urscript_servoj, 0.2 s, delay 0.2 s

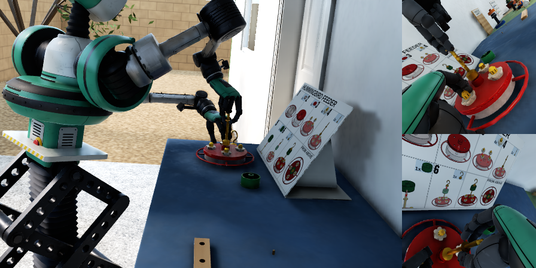R joints 140 34 -134 109 95 -96 143, 476 -235 145, -1 -2 -100, 11 -99 2, 18, tips 15 30 124, 23 61 124, 6 63 125, -10 42 56, -22 42 51. L joints 69 -2 -57 44 112 -71 -84, 520 -169 37, -14 -49 -86, 26 82 -51, 64, tips 15 -11 124, 24 -89 125, 6 -90 125, -10 -43 56, -22 -42 50. Torso joints 215. Base. Camera -546 -1076 463, 70 66 -27, 70 -71 7
servoj([2.4492, 0.5893, -2.3356, 1.9082, 1.6597, -1.6683, 2.5017]) # right
rq_move(208) # right
set_thumb([0.015, 0.030, 0.124]) # right
set_index([0.023, 0.061, 0.124]) # right
set_middle([0.006, 0.063, 0.125]) # right
set_ring([-0.010, 0.042, 0.056]) # right
set_little([-0.022, 0.042, 0.051]) # right
servoj([1.2021, -0.0282, -0.9896, 0.7733, 1.9602, -1.2346, -1.4608]) # left
rq_move(86) # left
set_thumb([0.015, -0.011, 0.124]) # left
set_index([0.024, -0.089, 0.125]) # left
set_middle([0.006, -0.090, 0.125]) # left
set_ring([-0.010, -0.043, 0.056]) # left
set_little([-0.022, -0.042, 0.050]) # left
set_torso([0.215])
set_base([0.000, 0.000, 0.0000])

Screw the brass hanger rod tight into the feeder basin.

servoj([2.3830, 1.0640, -2.1810, 2.2447, 1.1264, -1.4010, 1.6784]) # right
set_thumb([0.014, 0.030, 0.124]) # right
set_index([0.023, 0.062, 0.124]) # right
set_middle([0.006, 0.064, 0.125]) # right
set_ring([-0.010, 0.041, 0.058]) # right
set_little([-0.022, 0.041, 0.052]) # right
servoj([1.1990, -0.0353, -0.9917, 0.7517, 1.9583, -1.2371, -1.4735]) # left
rq_move(127) # left
set_thumb([0.016, -0.020, 0.124]) # left
set_index([0.022, -0.079, 0.125]) # left
set_middle([0.007, -0.080, 0.124]) # left
set_ring([-0.010, -0.042, 0.056]) # left
set_little([-0.021, -0.041, 0.051]) # left
set_base([0.000, 0.000, 0.0003])
